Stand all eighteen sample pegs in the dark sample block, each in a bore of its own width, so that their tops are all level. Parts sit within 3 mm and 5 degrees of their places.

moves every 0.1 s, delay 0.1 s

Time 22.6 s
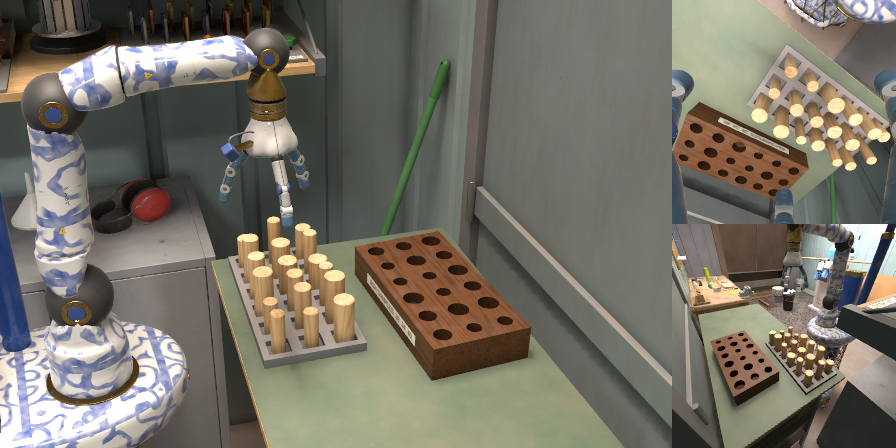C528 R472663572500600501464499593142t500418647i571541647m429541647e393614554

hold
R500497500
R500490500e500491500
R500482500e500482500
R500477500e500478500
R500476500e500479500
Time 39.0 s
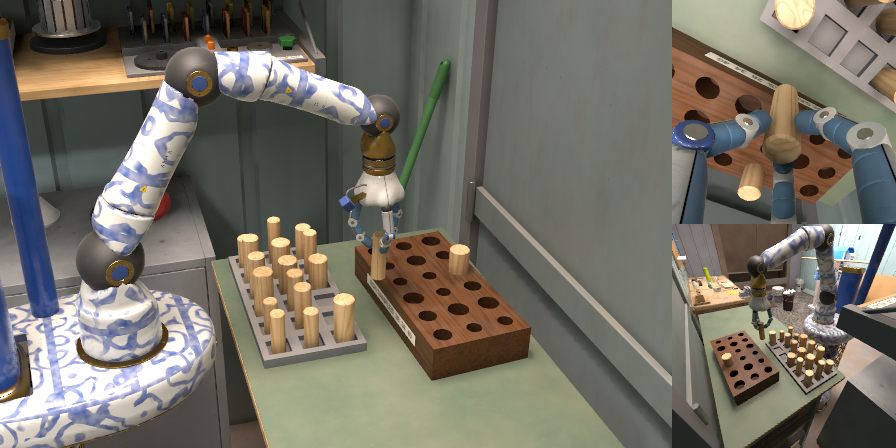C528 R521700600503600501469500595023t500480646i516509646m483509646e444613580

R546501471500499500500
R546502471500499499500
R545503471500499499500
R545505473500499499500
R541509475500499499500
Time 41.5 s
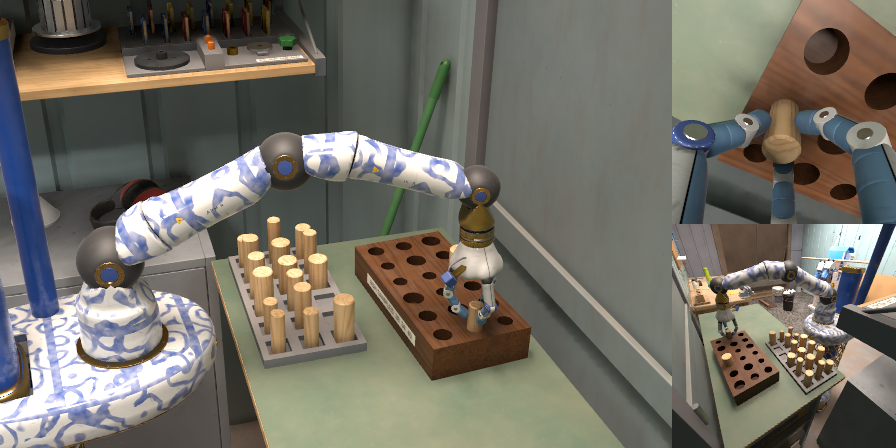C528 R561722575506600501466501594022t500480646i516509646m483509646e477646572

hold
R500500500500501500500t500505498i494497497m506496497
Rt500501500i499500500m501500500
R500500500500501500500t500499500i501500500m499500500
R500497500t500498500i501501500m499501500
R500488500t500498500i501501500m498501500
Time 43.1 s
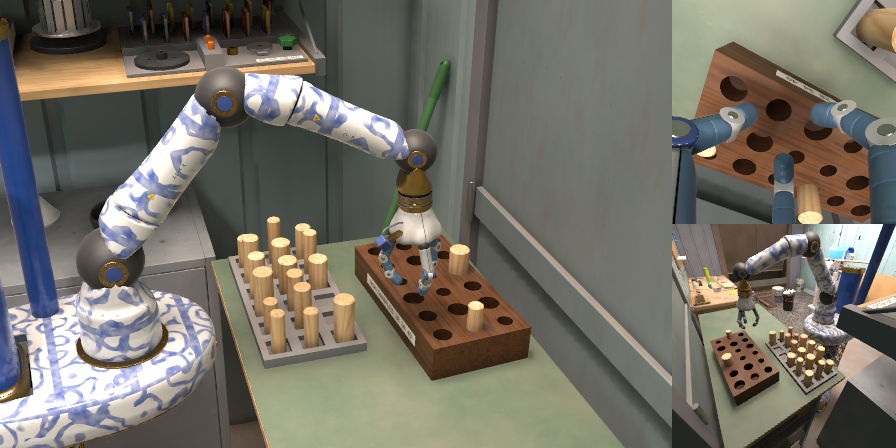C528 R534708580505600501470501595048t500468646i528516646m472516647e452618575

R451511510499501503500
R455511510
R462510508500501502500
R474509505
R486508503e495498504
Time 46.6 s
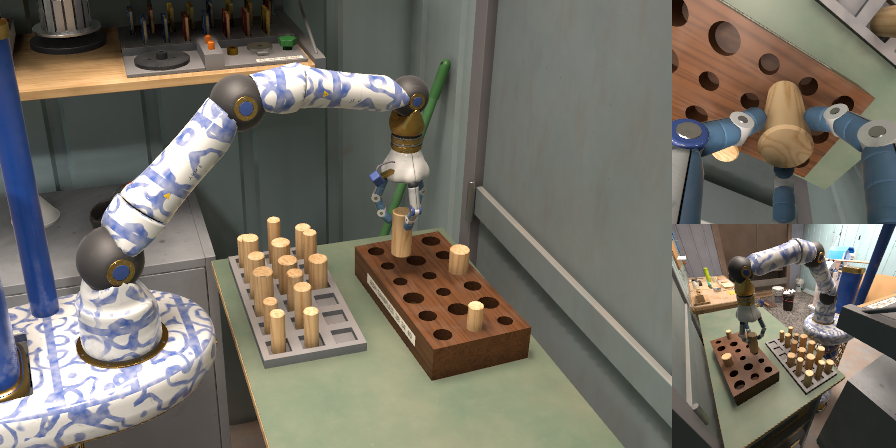C528 R533700625499600499467500594034t500476646i522513646m478513646e459630593

R516515521501499499500
R508516510
R502512502
hold
Ri488491494m513493494
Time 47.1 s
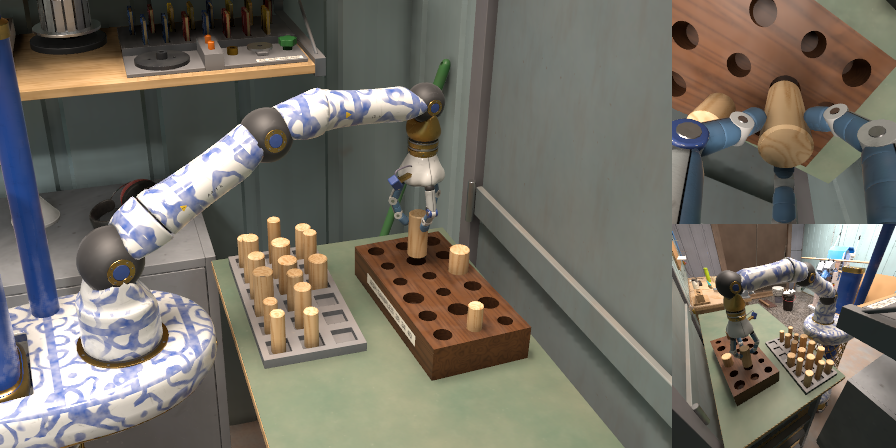C528 R540707635499600500466500594034t500476646i522513646m478513646e467645598

hold
hold
R500503499501500500500
R499507499
R499509499501500500500
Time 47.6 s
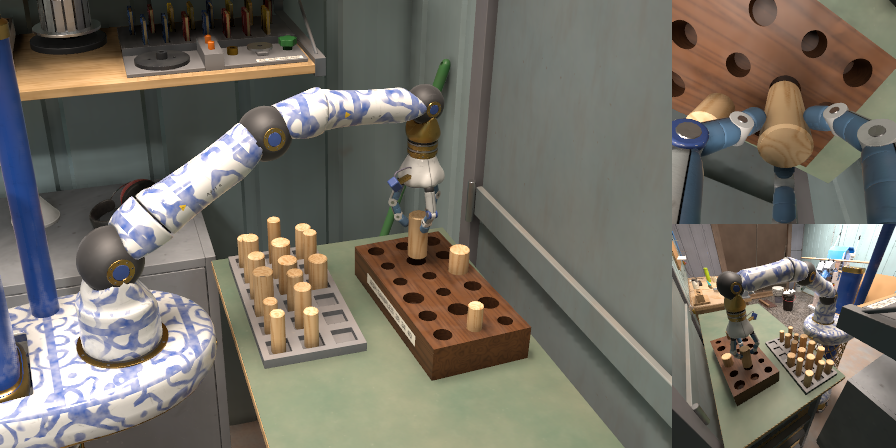C528 R540708635500600501466499594034t500476646i523513646m478513646e467644598

R500510500
R501512500
R500515500
R500517500e499503505
R500518500
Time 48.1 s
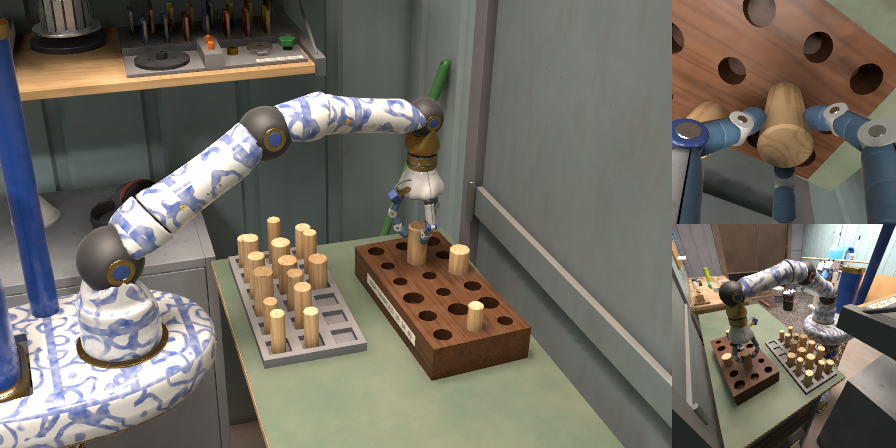C528 R540714635500600502466498594034t500475646i523513646m479513646e467644598

R500515500
R500511499
R500506500
hold
R500500500
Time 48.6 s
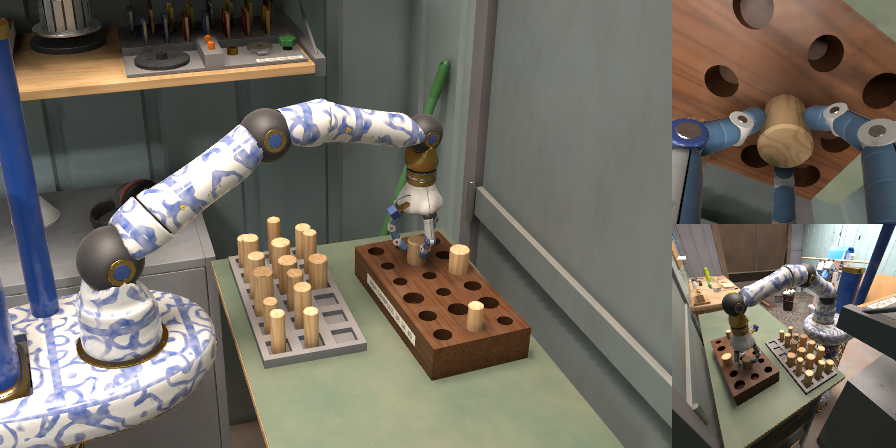C528 R540722635500600502466498594034t500475646i523513646m479513646e467646599

hold
Rt500508497i490494496m509494496
Rt500503499i497498499m503498499
R500500500500501500500t500499500i501500500m499500500
R500499500500502500500t500499500i501500500m499501500
R500497500t500498500i501501500m499501500
R499489500t500498500i502501500m498501500
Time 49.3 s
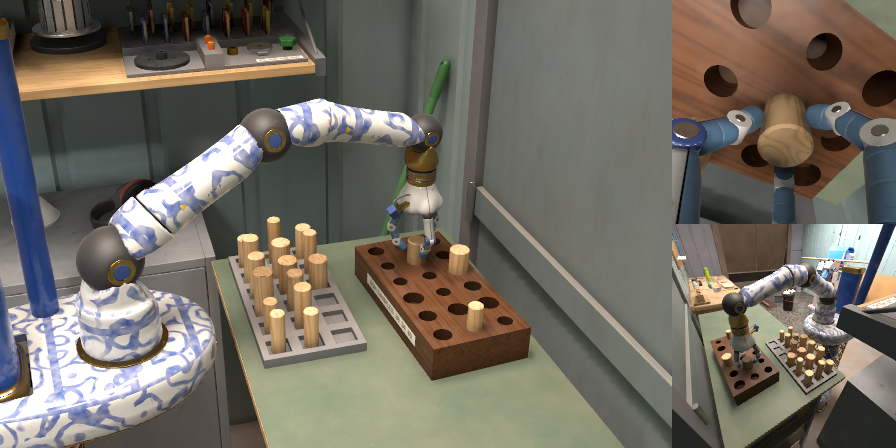C528 R540722635500600502468498595038t500474646i524514646m477514646e467646599

R496479500t500495500i504503500m496502500
R488470502t500495500m496502500
R478466505t500502500i497499500m502499500
R466473508t500504499i496498499m504497499
R458484510500501500500t500507498i492495497m508495497
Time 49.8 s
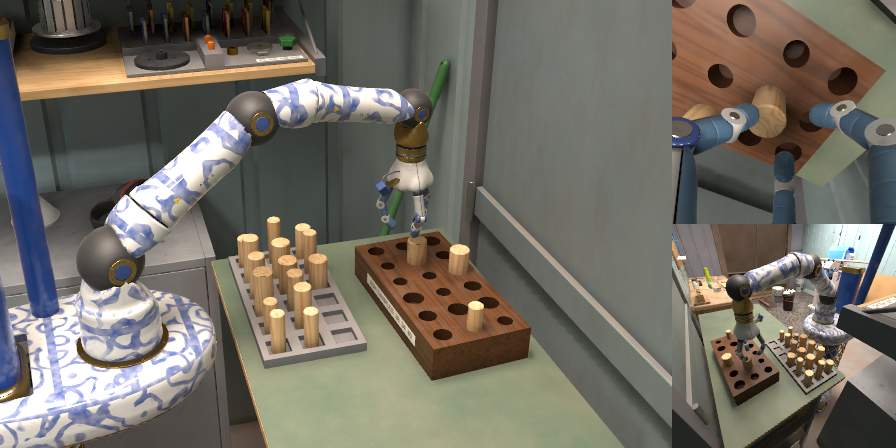C528 R533708636500600502468498595043t500471646i526515646m475515646e462638599

R455494511t500502500i498499500m501499500
R453501511499501501500t500501500i498499500m502499500
R453507511499501501500t500499501i502501502m498501502
R454509512499501501500t500501500i498499500m502499500
R454510511499502501500t500506499i493496498m507496498
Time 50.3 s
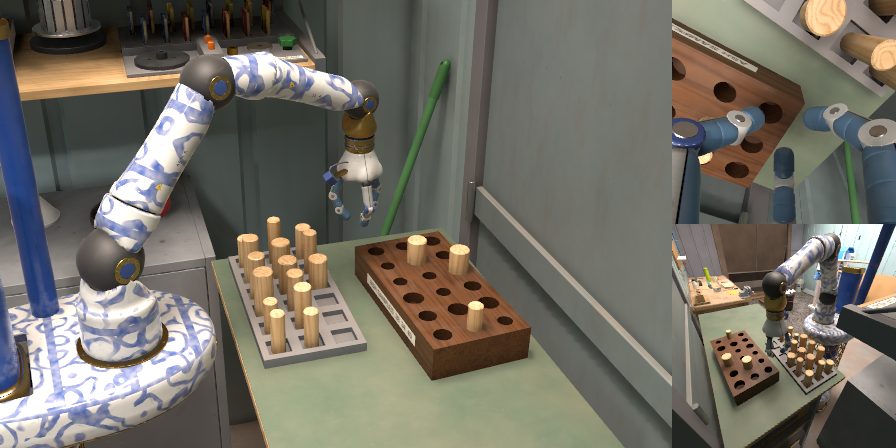C528 R508708642501600501470499595036t500474646i523513646m478513646e444621598

R456510511t500499501i500500501m499501501
R461509510m497502501
R467508508
R478508505500501500500t500499500i502501500
R488508503e493499504
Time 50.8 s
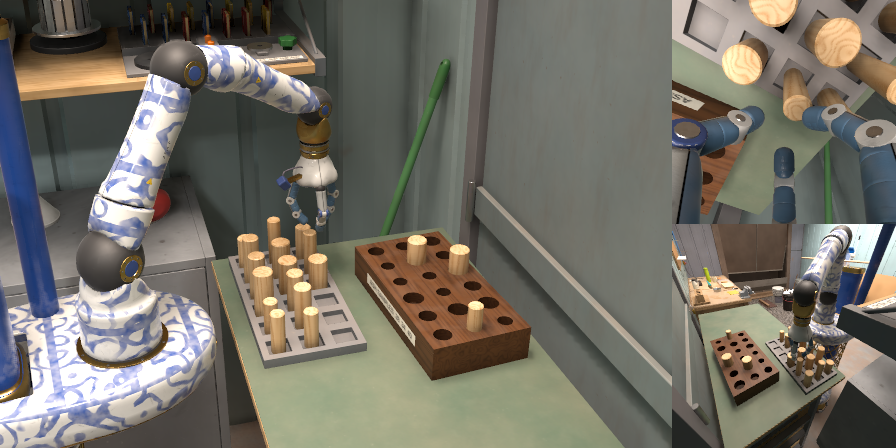C528 R486713648500600501472499596036t500474647i522513647m478513647e433615597

R495505501
hold
hold
hold
hold
R499509501
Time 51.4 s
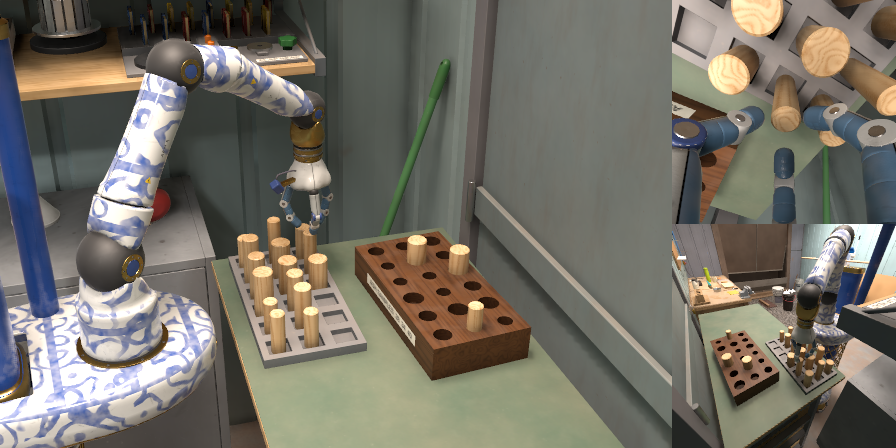C528 R484715648501600501472500596036t500474647i523513646m477513647e431614598

R499519502t500503500i498499500m502498500
R500522501499500501500t500505500i496498500m504497500
R500519500t500505500
R500511500t500505500i496498500m504498500
Rt500505500i496498500m505498500
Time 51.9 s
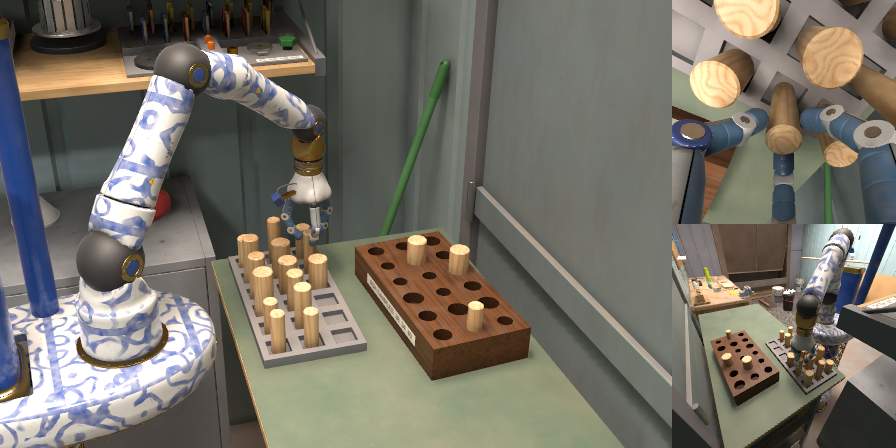C528 R484723648499600500472500596029t500478647i520512647m480511647e434617601

Rt500505500i496497500m505498500
Rt500502498i497498498m503498498
R500498500t500506496i491495495m508495495
R500488500t500510495i486492493m513492493
R500474499i487492493m513492493
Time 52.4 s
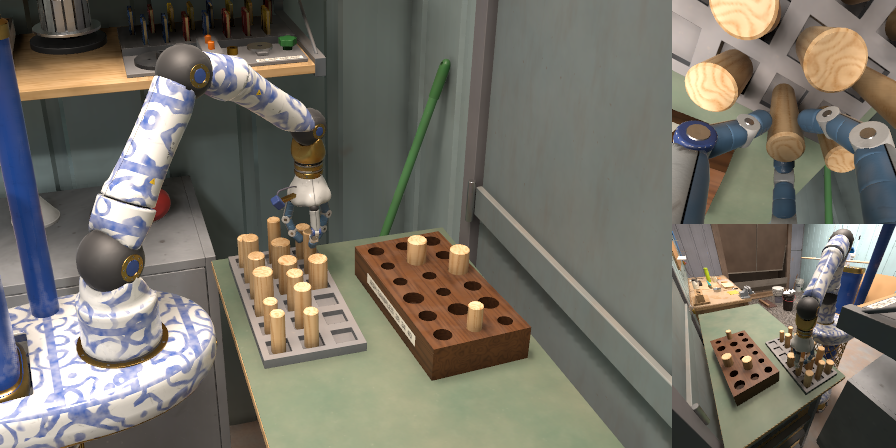C528 R484724648500600500472500596024t500481646i518510646m483510646e434617601

R502461498t500510496
R506454497
R521460491500499500500
R536470484500498500500m513493494
R545483479500498501500
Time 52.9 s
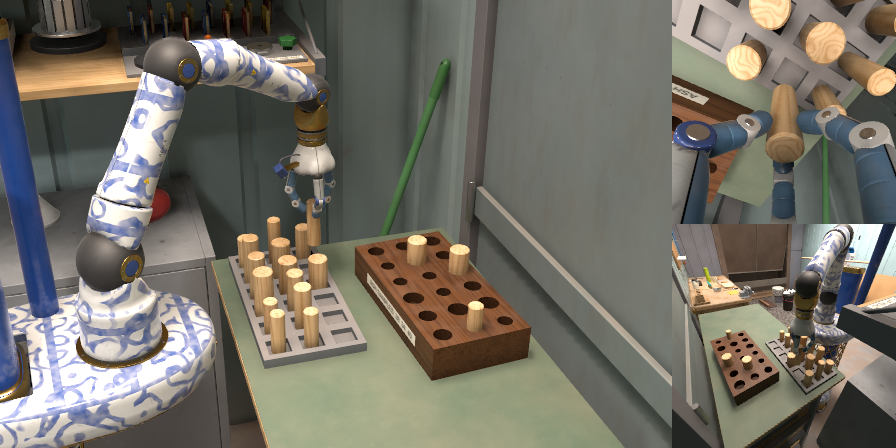C528 R486706647500600500472500596023t500481646i517510646m483509646e431613595

R548492477500498500500
R549497477500497500500
R548501478
R543506480500498499500
R535511483500498499500
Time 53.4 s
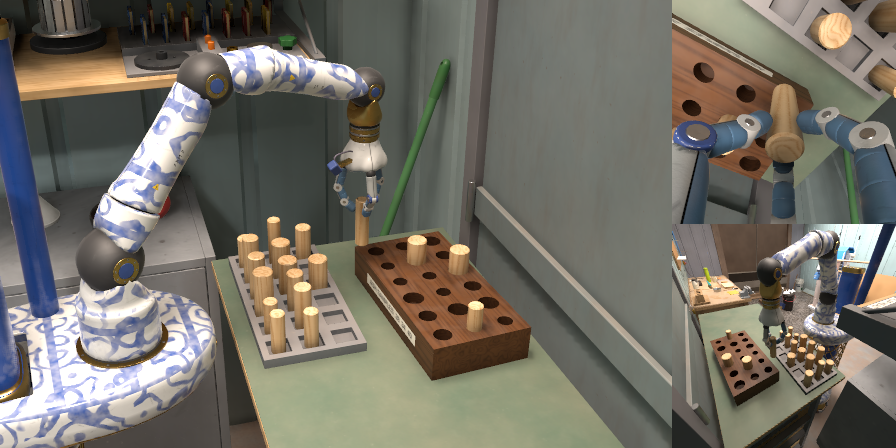C528 R514699635499600500467499594023t500481646i517510646m483509646e446620594

R521514490
R509515496e505507505
R501509499
hold
hold
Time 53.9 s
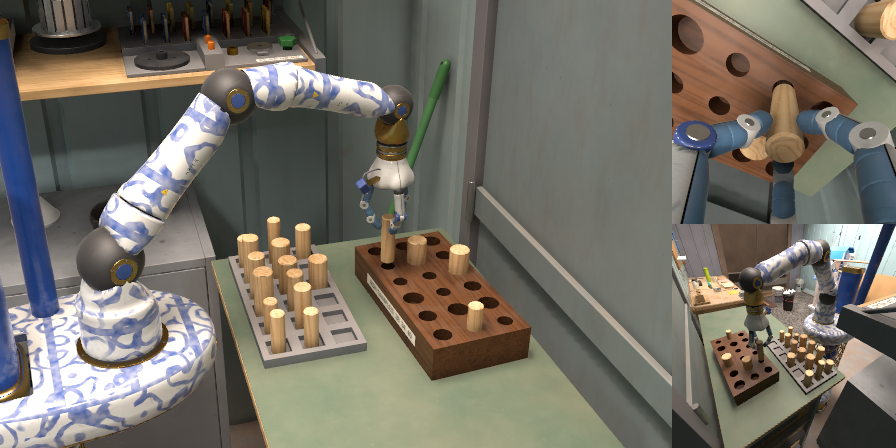C528 R525706630499600500465500594023t500481646i517510646m483509646e453626595

hold
R501503500
R501506499
R501508499501500499500
R500510500
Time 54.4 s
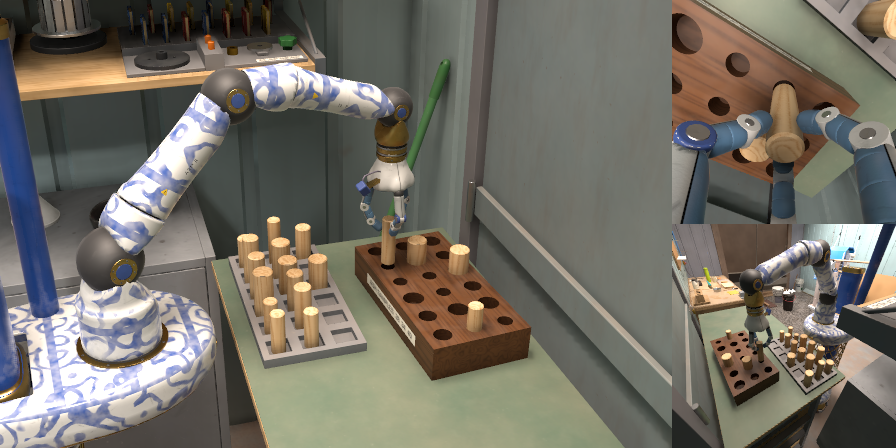C528 R525707630500600500465500594023t500481646i517510646m483509646e453626596

R499513500500500500500
R500517500
R500520500
R500521500i489491494
R500518500
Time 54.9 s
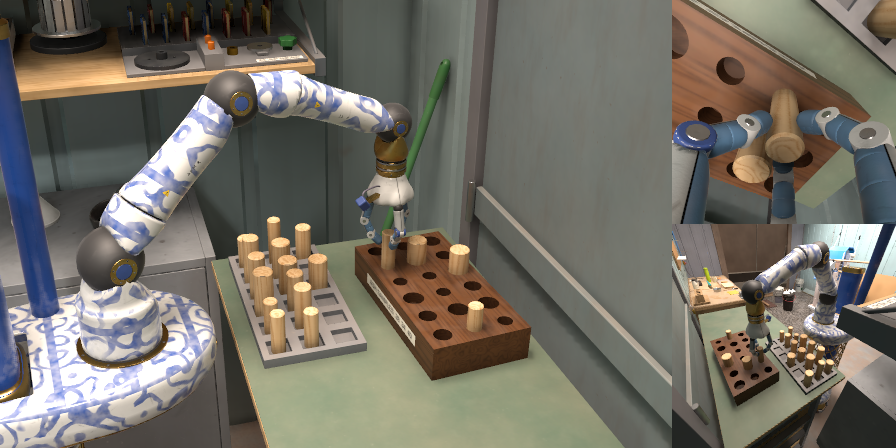C528 R525716630500600501465499594023t500481646i517510646m483509646e454628596

R500514500
R500508500
hold
hold
hold
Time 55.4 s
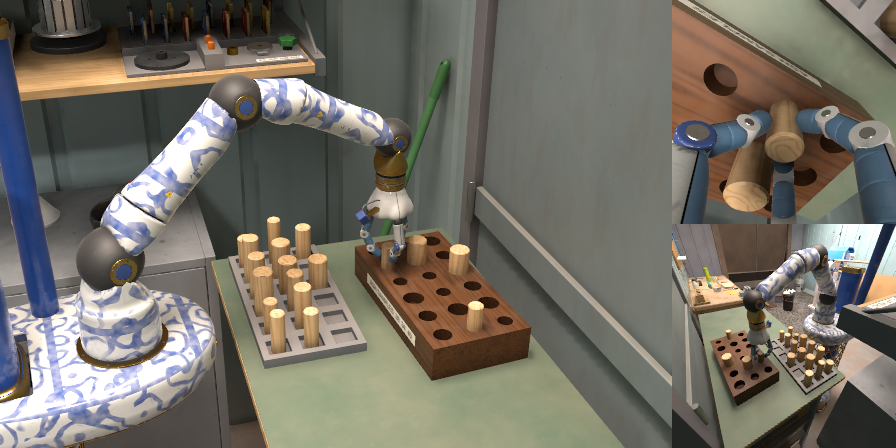C528 R525722630500600501466499594023t500481646i518509646m484509646e456630597

R500500500500501500500t500505498i494496497m506497497
R500500500500502500500t500501500i499500500m501500500
R500499500t500499500i501500500m499500500
R500497500t500498500i501501500m499500500
R500488500t500498500i502501500m498501500
R499477500t500498500m498501500
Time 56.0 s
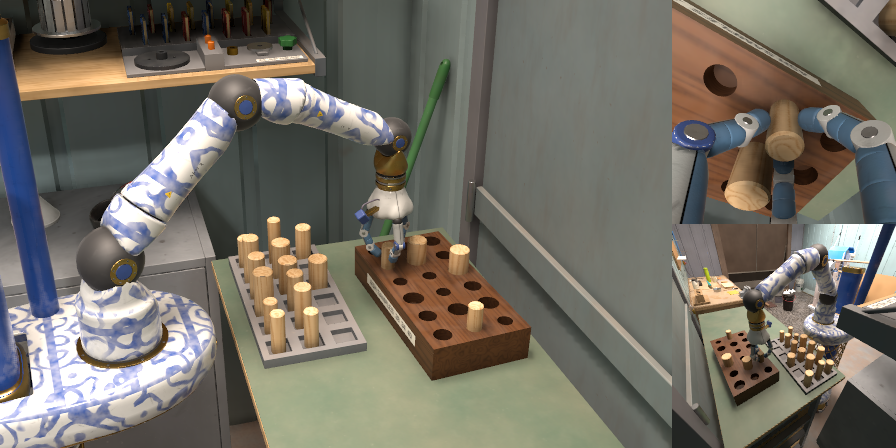C528 R525722630500600501467499594026t500479647i519510646m482510647e456630597

R492468501500502500500t500496500i504502500m495503500
R482464504500504500500t500498500i501501500m498502500
R468472508500509500500t500493500i505504500m494504500
R458485510500513500500t500492500i506504500m493504500
R453496512499514501500
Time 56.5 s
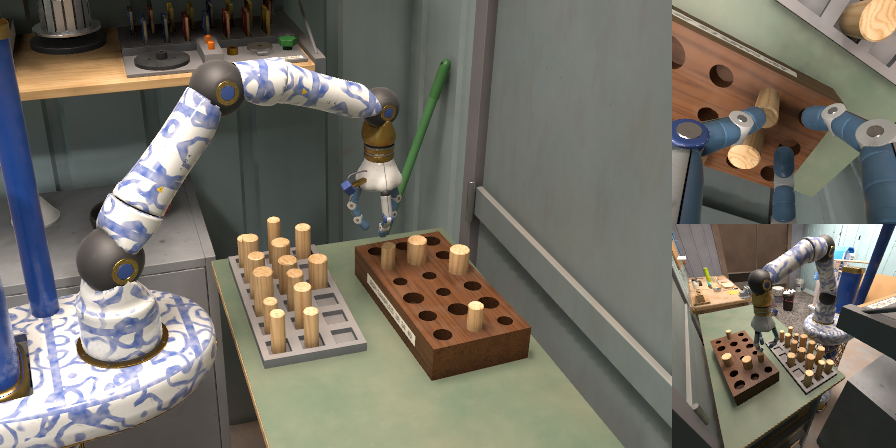C528 R517706632501600501474499597036t500474647i522513646m478513647e447621595

R452503512499515501500t500497500
R452507512500515501500
R452509512500514501500
R453510512500514501500
R455511512500514501500e477493501
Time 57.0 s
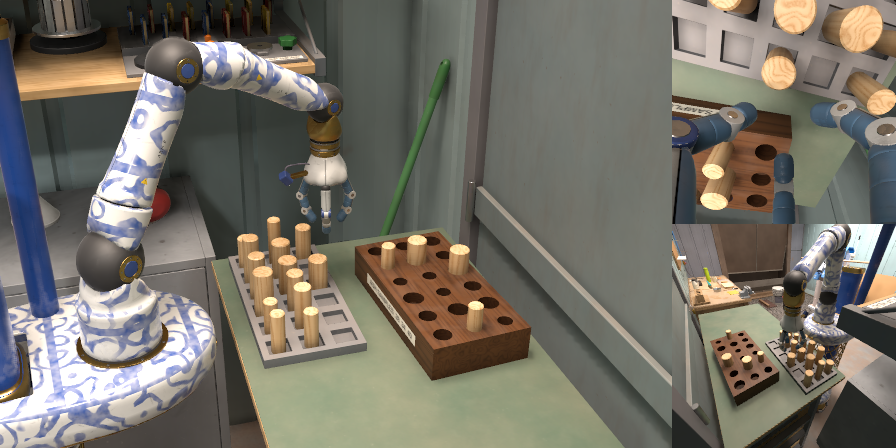C528 R491708638501600501502499600049t500467647i528516646m472516647e430612593

R459510511500513501500
R465508509500511500500
R477508505499506500500
R487508503500502501500
R495505502
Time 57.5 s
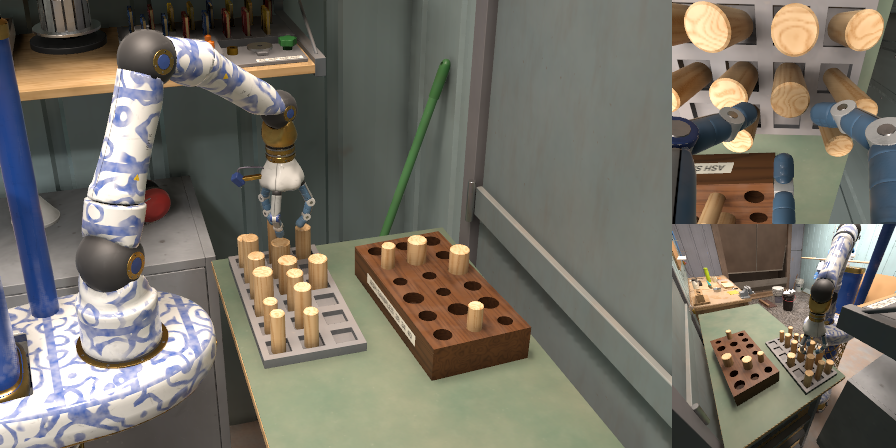C528 R470713643501600500523500597049t500467647i528516646m472516647e421609593

hold
hold
R500500500
R499501500
R499507501
R499514501
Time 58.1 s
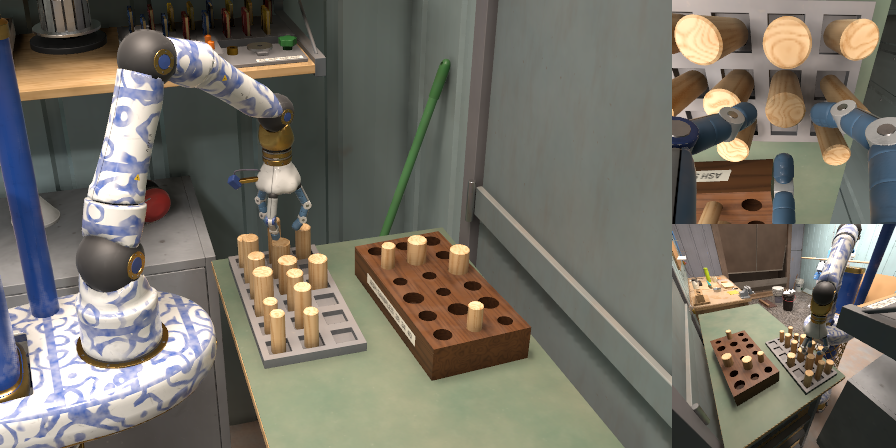C528 R469715644500600501524499597049t500467647i528516646m472516647e421609593

R500521501499501500500
R500525500t500503500i498499500m502499500
R500522500500500500500t500506500i496498500m504498500
R500516500i496498500m504498500
R500508499t500506500i496498500m504498500
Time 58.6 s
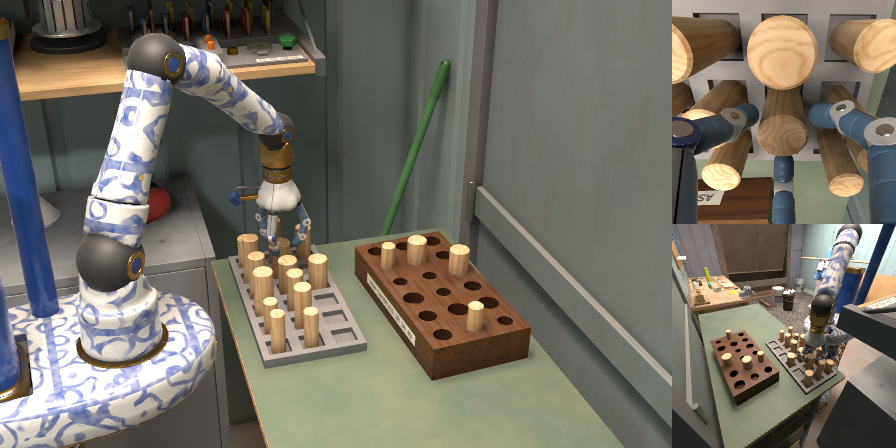C528 R469726644500600499524501597045t500470647i526515646m473515647e424612599

Rt500506500i496498500m504498500
Rt500501500i496498500m504497500
Rt500502499i498499499m502498499
R500498500t500507497i493496497m508495497
R500488500t500512495i488493494m513493494
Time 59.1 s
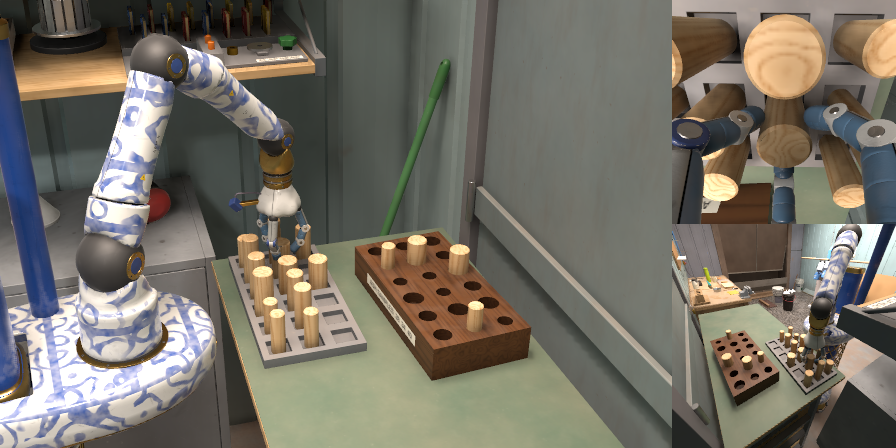C528 R469728644500600500524500597037t500474647i523513647m476513647e424613599

R500474500t500512495i487492494m514492493
R500460500
R504452498
R515456490i487493494m513492494
R528464482
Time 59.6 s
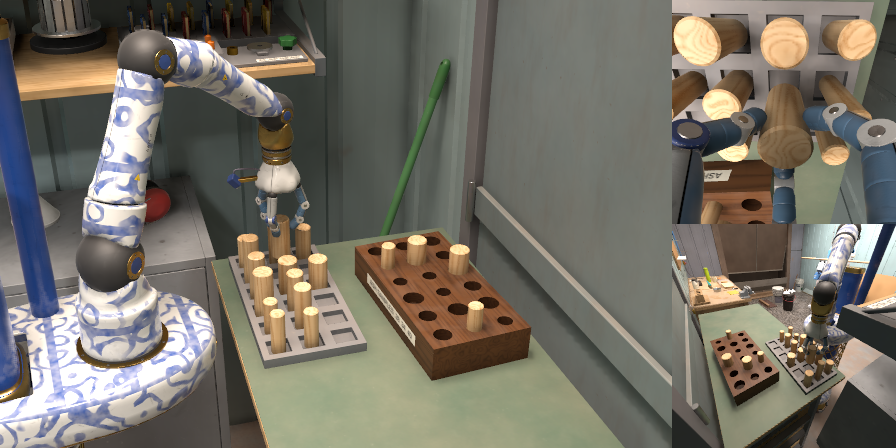C528 R469711644500600500524500597034t500476646i522512646m478513646e420608592

R539476476500499500500
R543487473
R545494472499499500500
R546497471
R546499471500499500500
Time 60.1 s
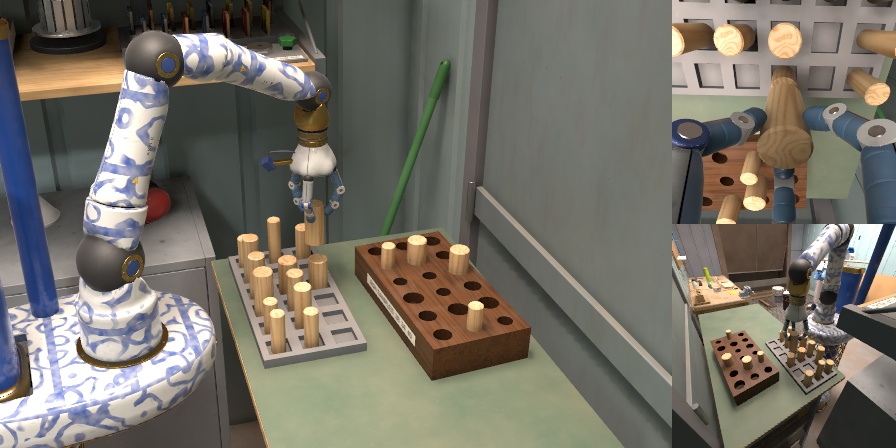C528 R490700631500600500523500597034t500476646i522513646m478513646e426608588

R545501471e524511505
R546502471500499499500
R546502471
R546502471500499499500
R546502471
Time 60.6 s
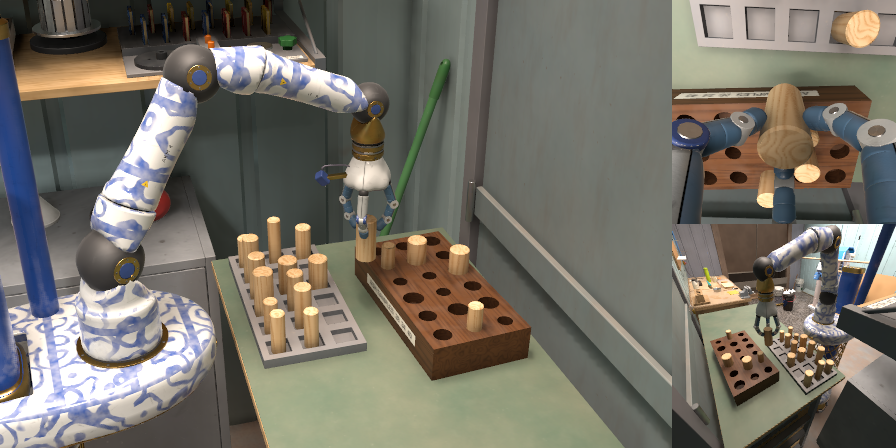C528 R513700617499600500521500598034t500476646i522512646m478513646e441615590

R545502471500499499500
R545503472
R546505472500499499500
R545507472
R541509475500499499500
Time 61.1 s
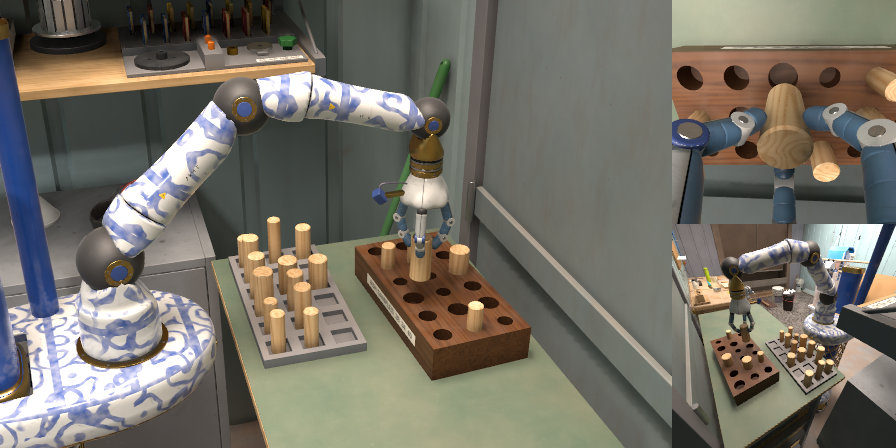C528 R541702599499600500519500598034t500476646i522512646m478513646e461629586

R534511479
R521514487
R509514495
R502508499
hold
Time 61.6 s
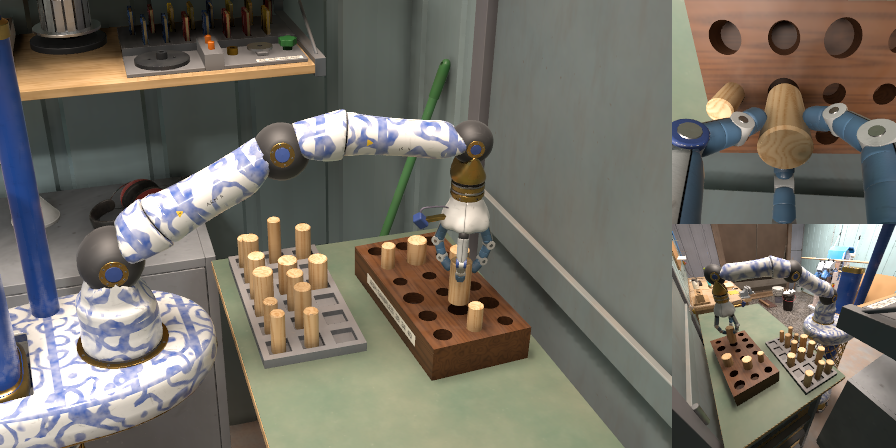C528 R556709590500600500518500598034t500476646i522512646m478513646e475645580

hold
hold
R500503500
R500506499501500500500
R499509499
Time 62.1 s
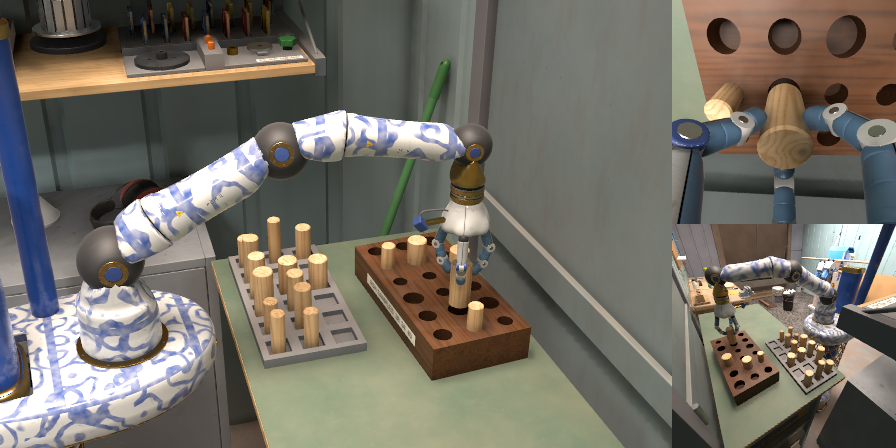C528 R556709590500600500518500598034t500476646i522512646m478513646e475645580

R499510500
R500511501
R500512500
R500514500
R500515500
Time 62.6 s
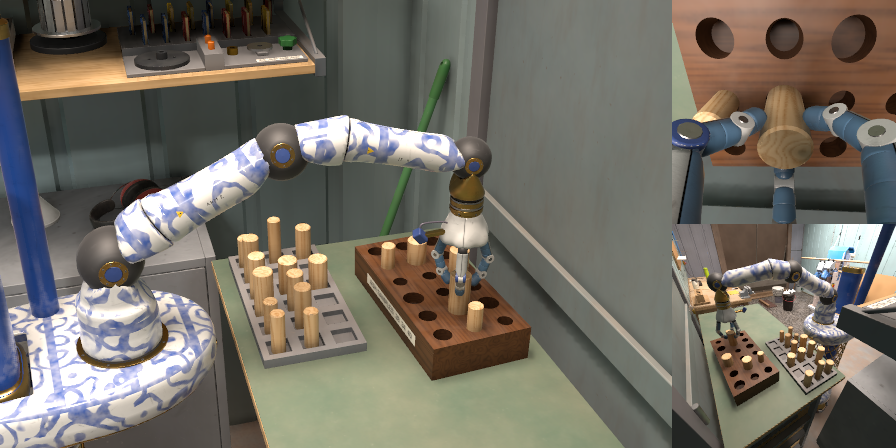C528 R556716589500600501518499598034t500476646i522512646m478513646e475645580

R500513500
R500510500
R500505500
hold
hold
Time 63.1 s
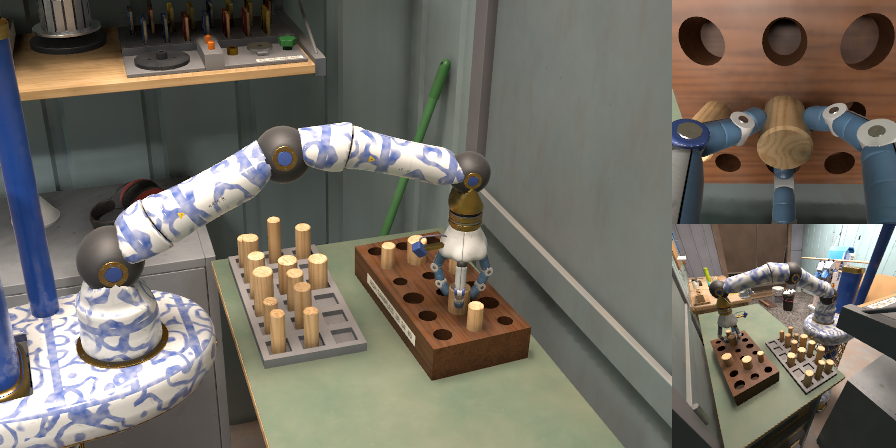C528 R556722589500600501518499598034t500476646i522512646m478513646e476647581

R500500500500501500500t500506498i493497497m506496497
Rt500501500i499500500m501500500
R500499500500501500500t500499500i501500500m499500500
R500497500t500498500i501501500m499501500
R500487500t500498500i502501500m498501500
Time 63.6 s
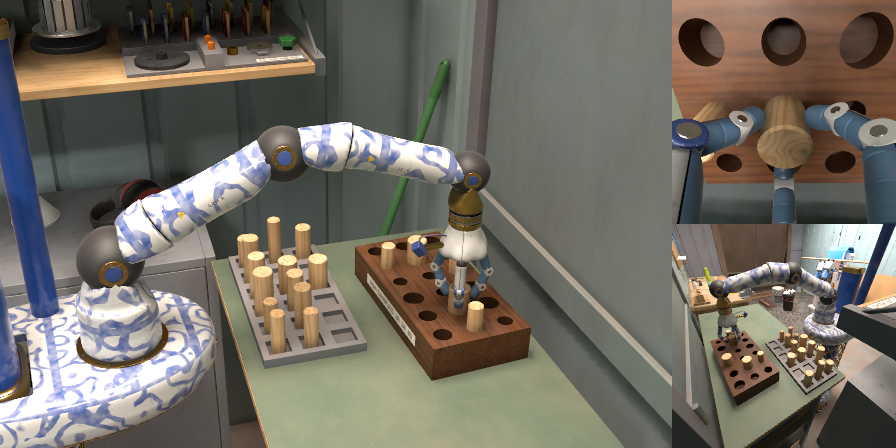C528 R556722589500600501519499598038t500474647i524513646m476514646e476647581

R499475500t500498500i502501500m498501500
R496464499t500495500i504502500m496502500
R491458499t500501500i498499500m502499500e489483502
R474468497500501500500t500505499i496498499m504497499
R457484496t500502500i499500500m501499500
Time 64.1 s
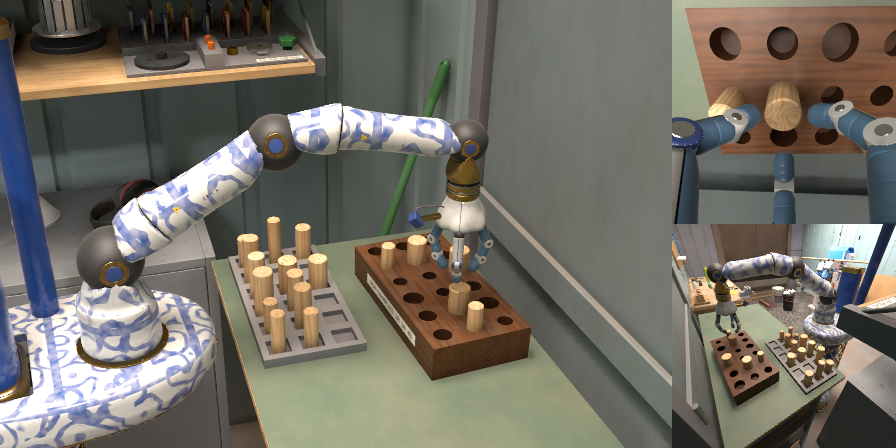C528 R553705589501600501519499598042t500472647i525514646m475515646e473641581

R448497495t500502500i499500500m501499500
R446505495499501501500t500499501
R447509495t500499500
R448511495500501501500t500499500
R448513495
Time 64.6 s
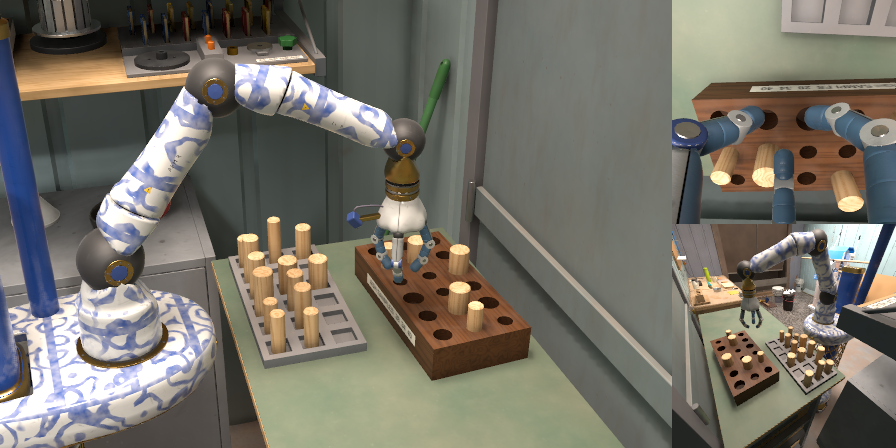C528 R525706586501600501521499598038t500473647i524514646m476513646e449617581

R448513495
R449513495499501502500
R450514495
R455513496499501501500
R462511497
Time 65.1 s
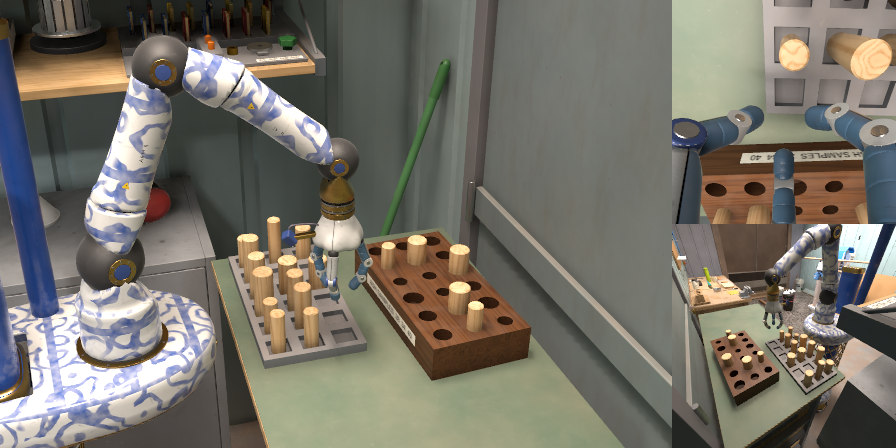C528 R497714583501600500523499597038t500473647i523514646m477513646e430606575

R474510498
R485509498
R494506499
R498502500
hold
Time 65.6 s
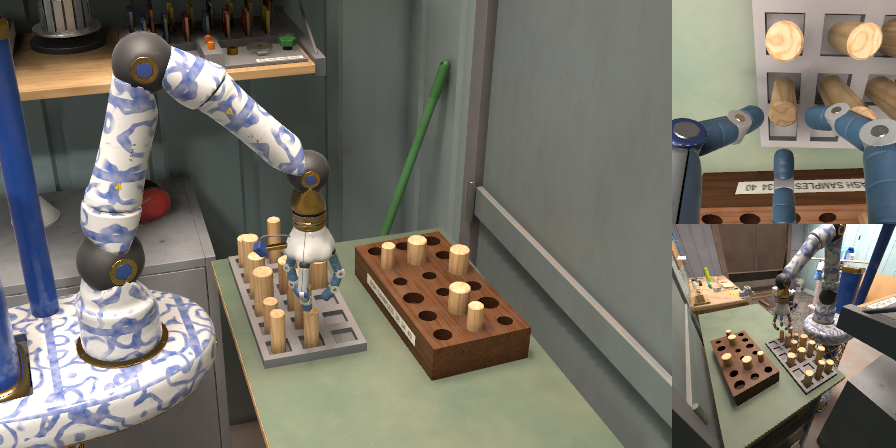C528 R487718582501600500523500597038t500473647i523514646m477513646e424604572

hold
R500505499
R499512499501501500500
R499518499
R500520500t500503500i499499501m502499501
R500517501t500505500i497498501m504498501
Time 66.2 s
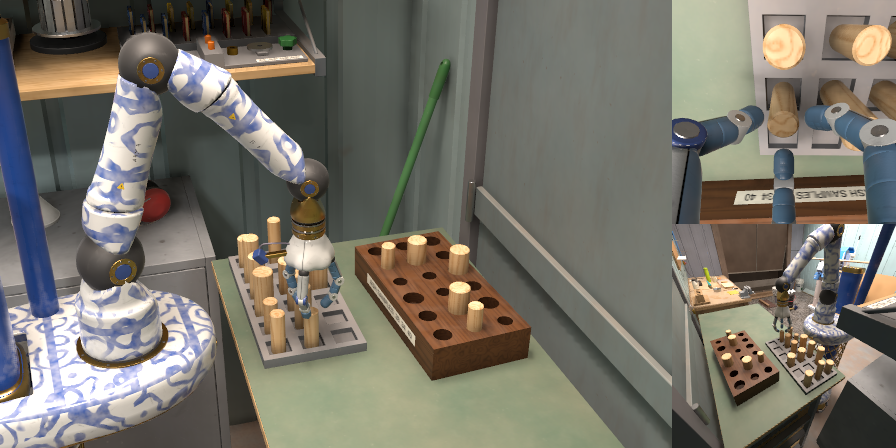C528 R486723582500600500524499597038t500473647i523514646m477513646e427605573

R500513500t500505500i496498500m504498500
R500507499t500505500i495497500m505497500
Rt500505500i495497500m505497500
Rt500505500i495497500m505497500
Rt500501499i498499499m502499499
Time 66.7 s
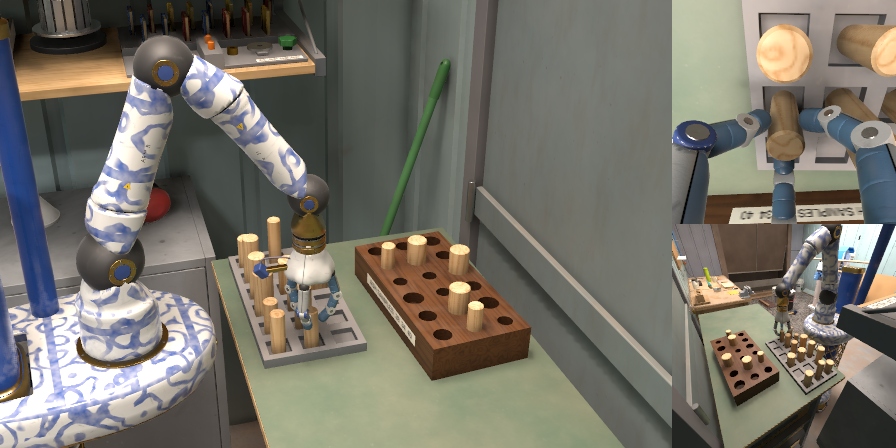C528 R486729582500600500524500597026t500480647i519511647m482511647e431606575

R500498500t500505497i493496496m507496496
R500487500t500509495i488493493m512493493
R501474500t500512495i486492493m515491492
R503462501
R509454503m514492493
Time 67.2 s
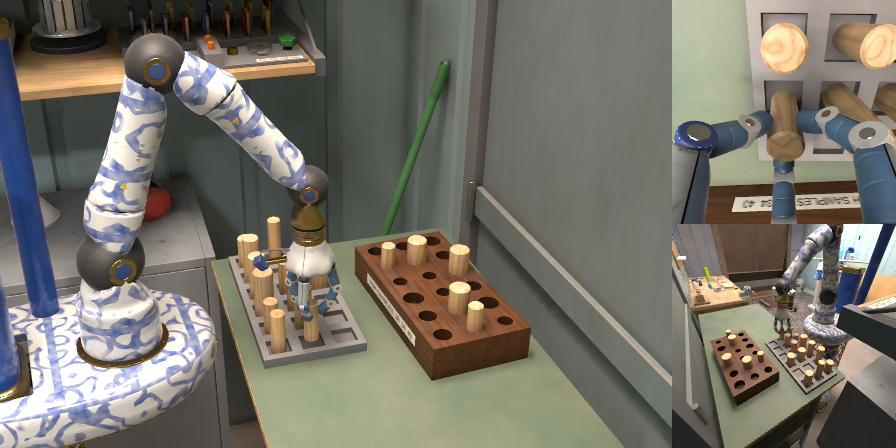C528 R487723582501600501524499597023t500482646i517510646m483510646e427605573

R522456507
R534464512500499501500t500510495
R544476516e526510520
R549486517500498500500e534516525
R551494518
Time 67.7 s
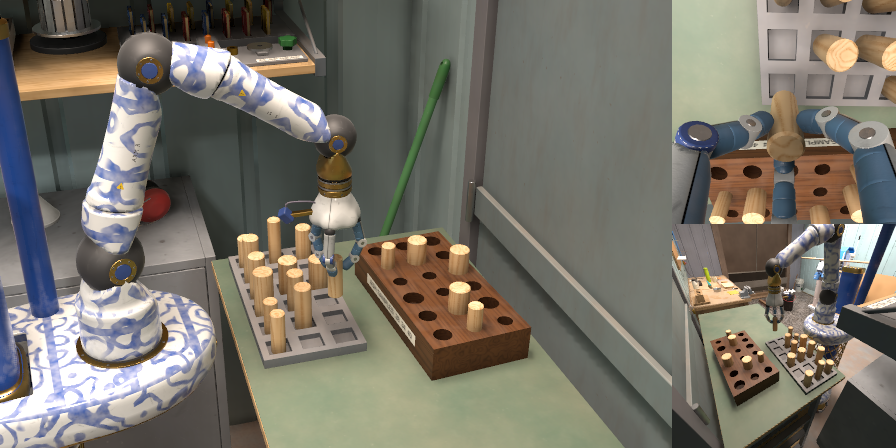C528 R500702587500600501523499597022t500482646i517510646m483510646e428605574

R553499518500498500500
R553503518
R552506518500499499500
R552507518500498498500
R552509517
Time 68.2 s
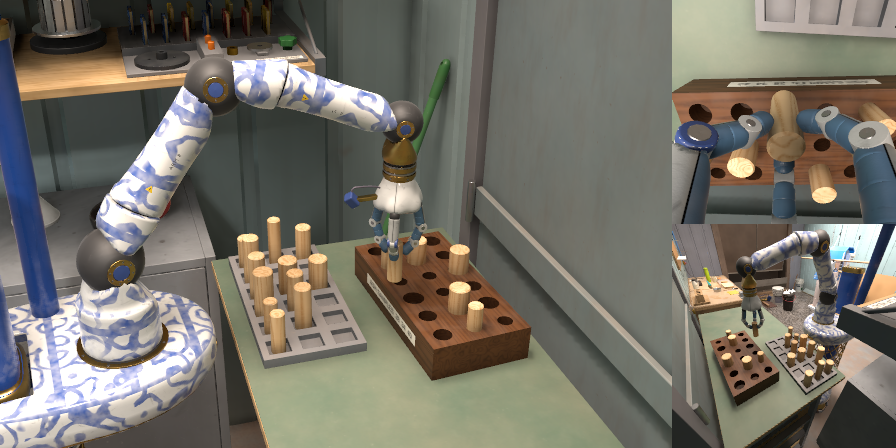C528 R529702597499600500520500598022t500482646i517510646m483510646e451620585

R546512516501499499500
R538515513501499499500
R523517508
R510517503
R503510501
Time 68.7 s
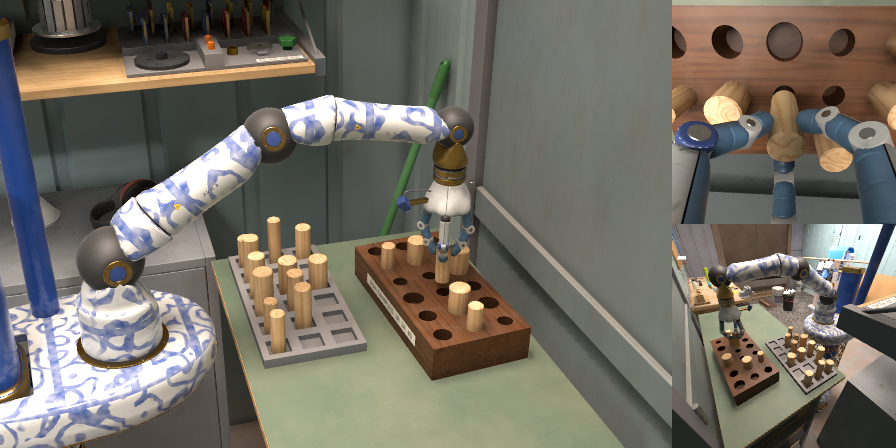C528 R550708604499600500518500598022t500482646i517510646m483510646e471642588

hold
hold
R500500500
R500501500
R499504499502500500500
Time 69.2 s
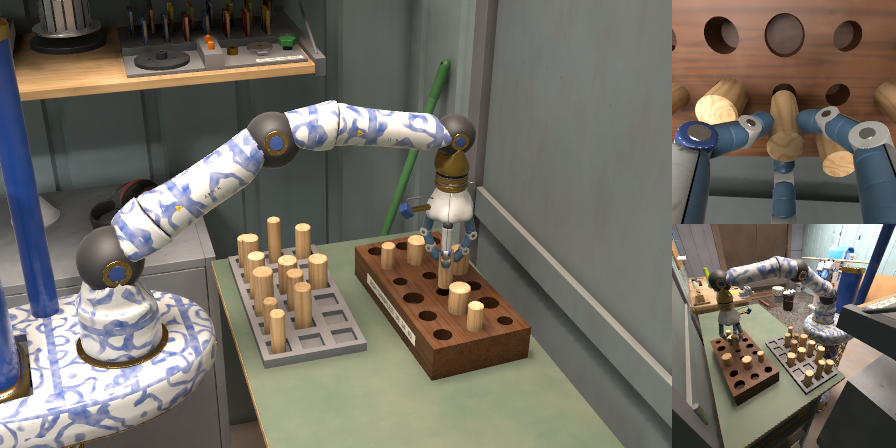C528 R551711605500600500518500598022t500482646i517510646m483510646e471643588

R499507499503500501500
R500509499
R500511499
R499514500
R500517500
